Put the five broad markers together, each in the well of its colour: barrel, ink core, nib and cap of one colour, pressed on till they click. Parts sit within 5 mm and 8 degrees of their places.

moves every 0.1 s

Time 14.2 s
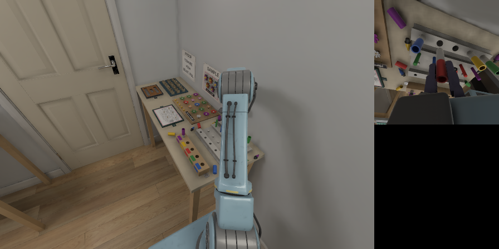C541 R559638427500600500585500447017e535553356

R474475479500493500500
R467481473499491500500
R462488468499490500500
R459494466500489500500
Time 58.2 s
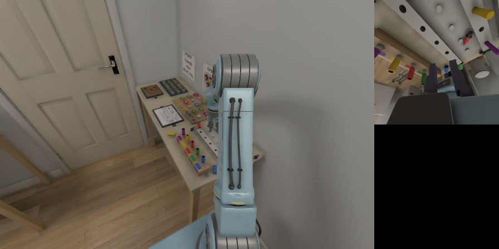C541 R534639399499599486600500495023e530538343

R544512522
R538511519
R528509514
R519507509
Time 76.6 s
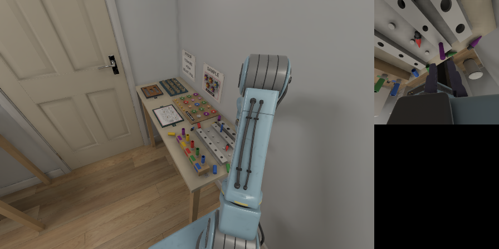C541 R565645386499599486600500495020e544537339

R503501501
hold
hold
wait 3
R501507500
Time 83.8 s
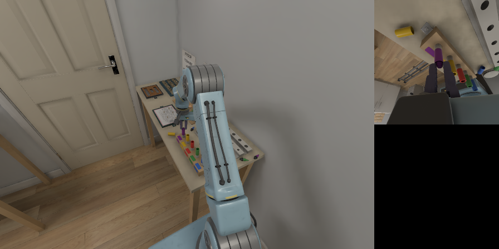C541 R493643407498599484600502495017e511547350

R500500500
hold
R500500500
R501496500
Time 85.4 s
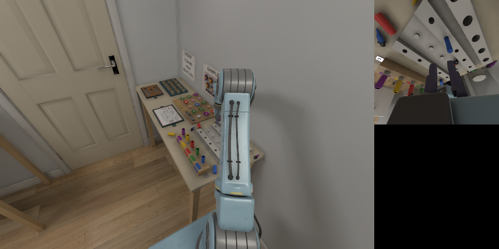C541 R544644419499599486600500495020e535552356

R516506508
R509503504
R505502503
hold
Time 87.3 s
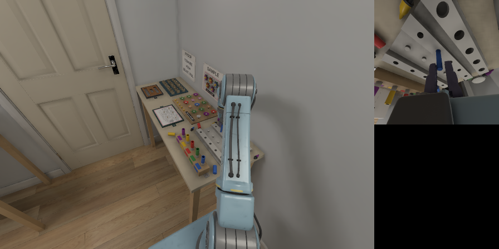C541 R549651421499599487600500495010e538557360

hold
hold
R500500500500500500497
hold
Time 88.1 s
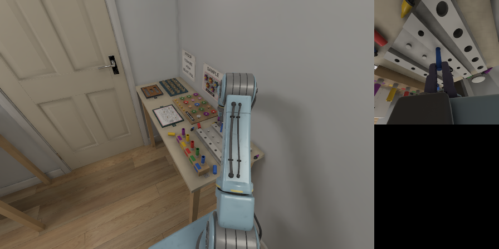C541 R549648421499599487600500495010e538556358

R495480492
R490479482
R484479472
R479479463
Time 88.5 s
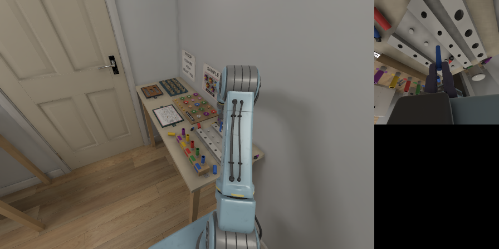C541 R545639413499599487600500495010e535547351

R476481458
R475483455
R475484455
R475485455
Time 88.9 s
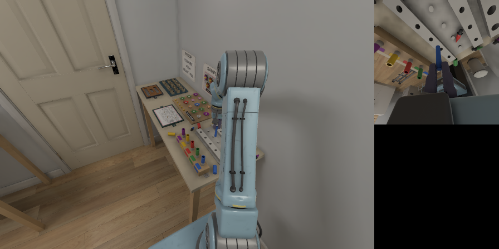C541 R535631394499599487600500495010e530533335

R474486455
R474487455
R475488456
R478491462
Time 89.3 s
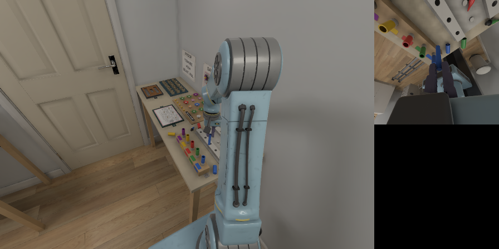C541 R524626375499599487600500495010e526523319

R482495468
R488499479
R492501487
R495502493
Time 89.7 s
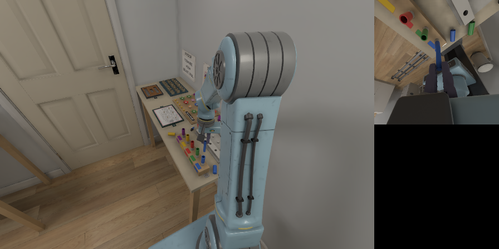C541 R518625365500599487600500495010e524520310

R497502496
hold
hold
hold
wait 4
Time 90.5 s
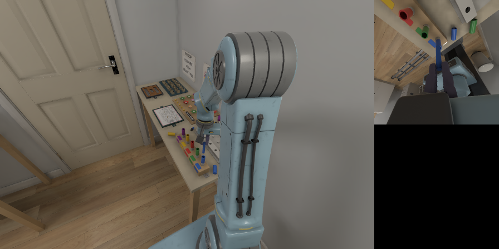C541 R517625364499599486600500495009e524520310

R500502495
R500504490
R500505491
R500504496
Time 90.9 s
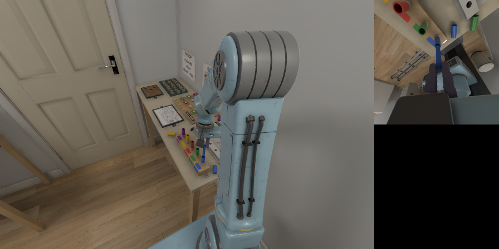C541 R517627361499599486600500495009e524520309

R500504498
R500504499
R500504500
R500505500
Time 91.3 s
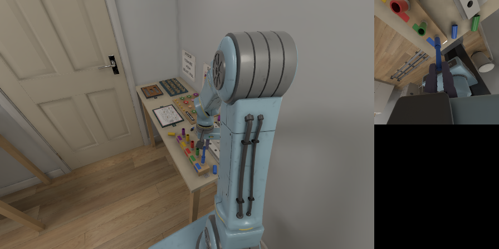C541 R517629360499599487600500495009e524520310

R500508500
R500513500
R500520500
R500524500
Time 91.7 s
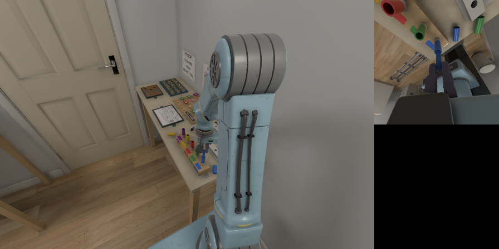C541 R517635360499599486600500495009e523522314

R500523501
R500519500
R500512500
R500506500
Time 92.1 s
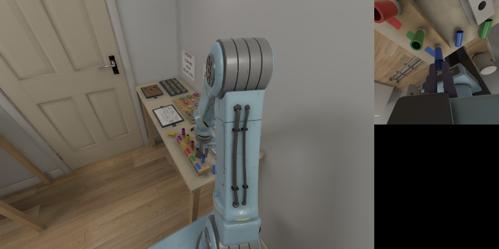C541 R517642360499599486600500495009e523525321

R500502500
hold
hold
hold
R500500500500500500508
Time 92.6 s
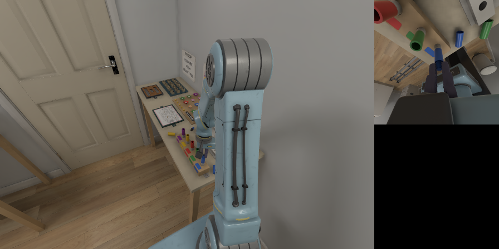C541 R517643360499599486600500495009e522525321

hold
hold
hold
R500497500
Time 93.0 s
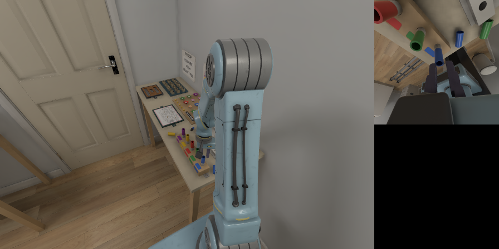C541 R517643360499599486600500495018e522525321

R500493500500499500500
R503491501500496500500
R509493502500491500500
R518497503501486500505
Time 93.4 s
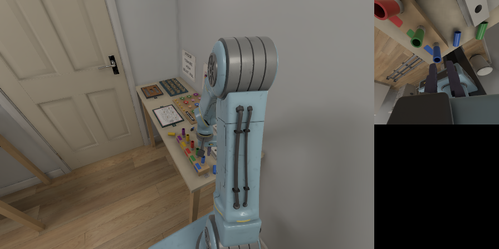C541 R519640361500599486600500501018e524524319

R526502504502480500500
R531505505502475500500
R535508506501473500500
R537510506501471501500
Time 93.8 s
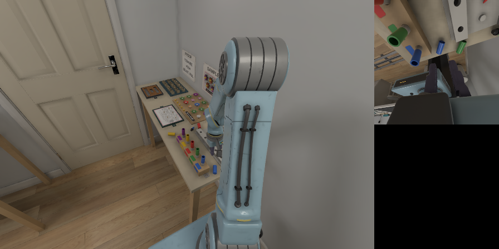C541 R532642363504599490594500535023e529524321

R537512506502471501500
R537513506502470501500
R536513506502470501500
R536513506502471501497
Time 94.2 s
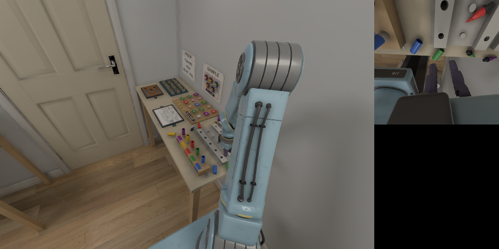C541 R547647366505600494569500573023e539527325

R536513506501471501500
R536515506501471501500e535511506
R535515505501473502500
R529513504501477502500
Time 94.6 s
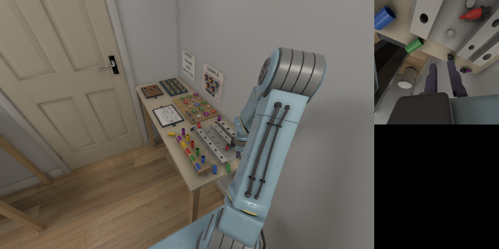C541 R563653368504600498533500594020e554532328

R523512504501481501500
R516511503500486500500
R510508501500492500500
R505506501500495500500
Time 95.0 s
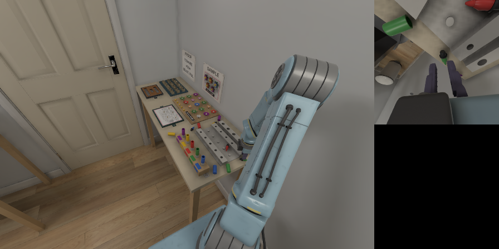C541 R570658369504600499512500599020e562536329

R503504501
R502503500
R501501500
hold
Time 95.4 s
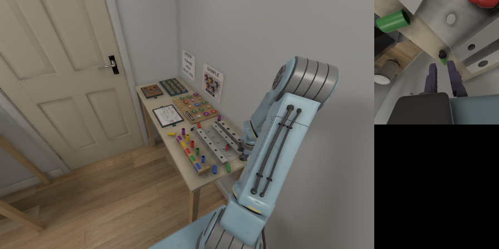C541 R571659370504600500510500600020e563537330

hold
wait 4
R505505501
R509510502
R507515502
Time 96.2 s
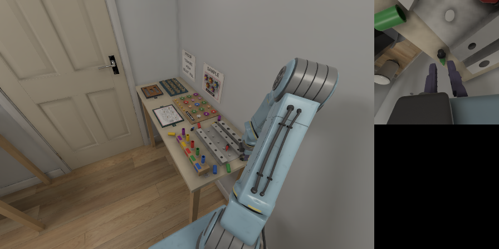C541 R573661370504600500510500600020e564538332

R502516501
R500514500
R500508500
R500503501
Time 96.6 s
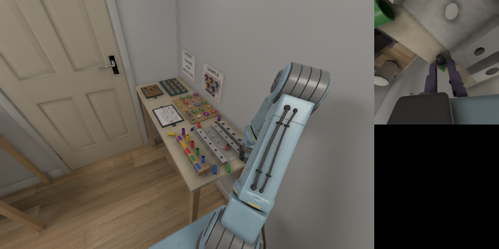C541 R574666370504600500510500600020e565542336

R500501503
hold
hold
R500500500500500500489
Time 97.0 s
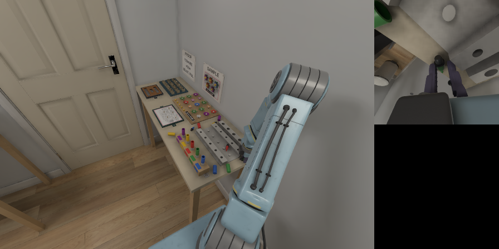C541 R574667371504600500510500600020e566542336

hold
hold
hold
hold
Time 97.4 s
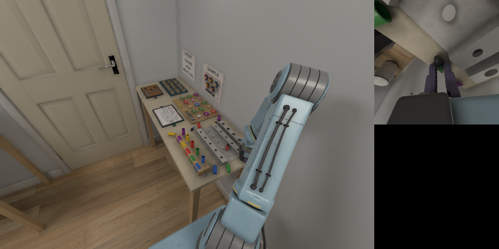C541 R574667371504600500510500600013e566542336

hold
R500500500500500501490
hold
R500500500500500500500
hold
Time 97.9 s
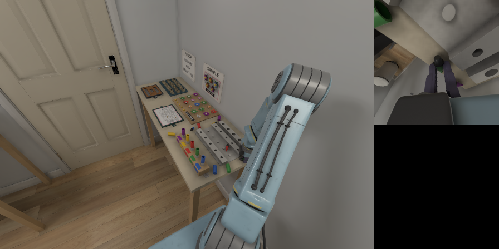C541 R574667371503600500510500600012e566543336

hold
hold
R493496497
R485491492
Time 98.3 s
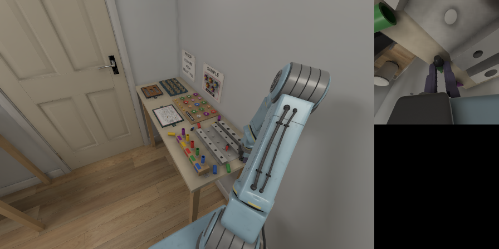C541 R572666370503600500510500600012e565542336

R475484487
R470481485
R469481486500499498500
R472484489499499496500
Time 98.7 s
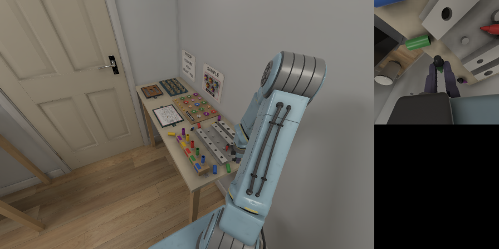C541 R560658364505600500509500600012e555534330

R474485494499499491500
R475486498499499487500e455490499
R475487501498498483500e457494501
R478488503498497480500e460498503
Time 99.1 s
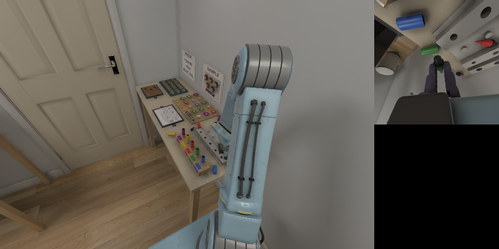C541 R549652363526597498506501600012e537529329

R479489505499497478500e462501505
R478487508500497475500e459505508
R477486509500497473500
R475486510499497471500
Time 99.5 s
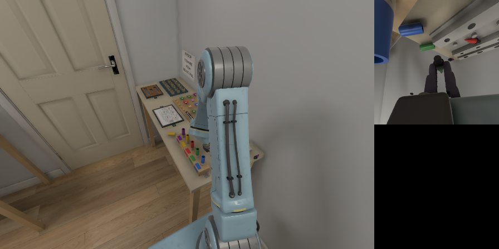C541 R539646366560580500502499600012e519531332

R475486511499497469500
R476486512500496469500
R476486512501496469500
R475486512501496469500
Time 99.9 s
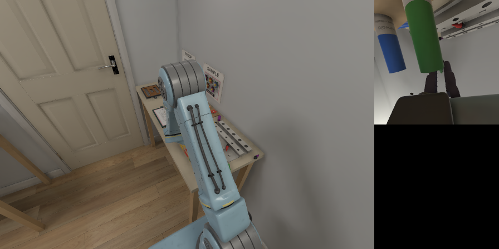C541 R529640372589546504496499600012e497541338

R475486512501497469500
R474487512501497468500
R475489512501497470500
R478492510501497474500
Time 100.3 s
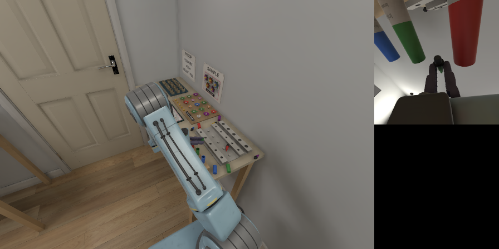C541 R518635377599503510490499600012e474556339

R483494507501498480500
R489498505501499486500
R493501503501499491500
R497502502500499495500
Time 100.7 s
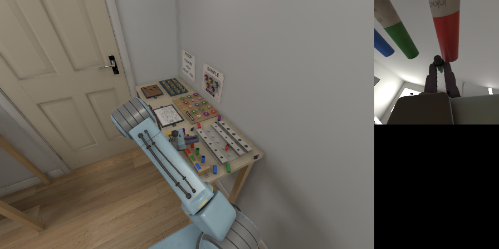C541 R513634379598484512488500599012e462568338

R499502501500500498500
hold
hold
R500500500
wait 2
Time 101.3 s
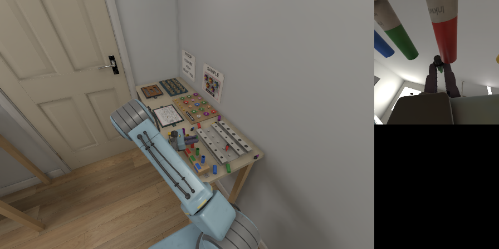C541 R513634379598483512488500599012e461569338

hold
hold
R500501493
R501502486499500499500
R501503482
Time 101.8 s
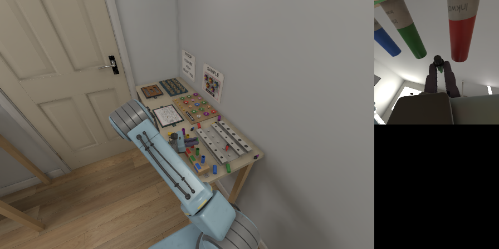C541 R514635375598482512488501599012e461569337

R501504483e500499499
R501503489e501500501
R501503495e500501501
R500503498e500503501
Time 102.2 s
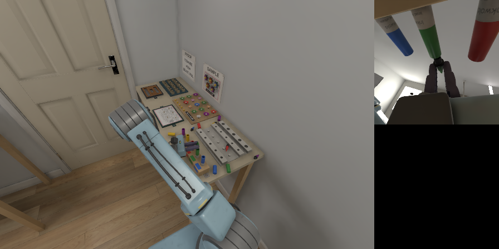C541 R514636371598482512488501599012e461569337

R500504499e500504502
R500504500
R500504500
R500505500
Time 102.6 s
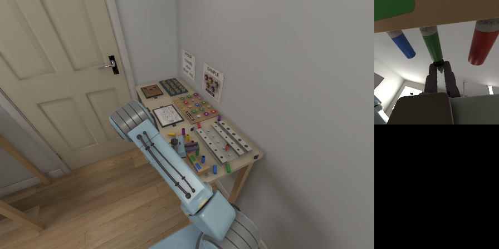C541 R514638371598482512488501599012e460570338

R500507500
R500508500
R500508500
R499507500
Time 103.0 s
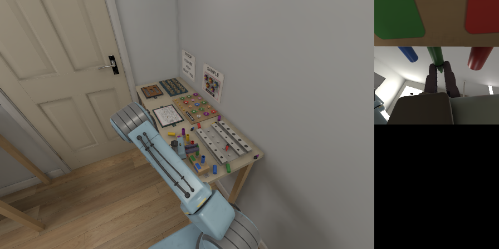C541 R514640371597481512488500599012e460572339

R498509500499500500500
hold
hold
R499502501
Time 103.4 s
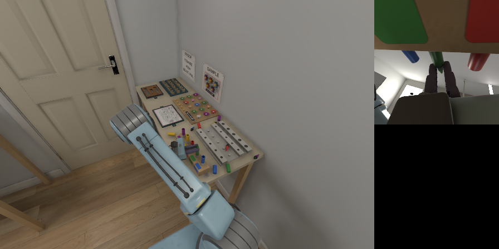C541 R514641371597480512488500599012e459574339

R500498501
R500494501
R500491500
R500493500
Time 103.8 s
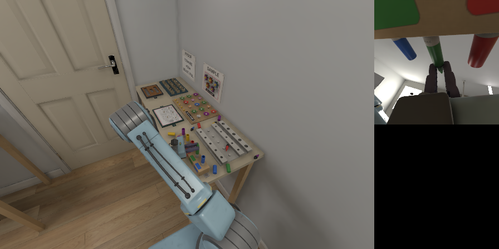C541 R514638371598482512488501599012e460571338

hold
hold
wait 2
R500504500
R500508500
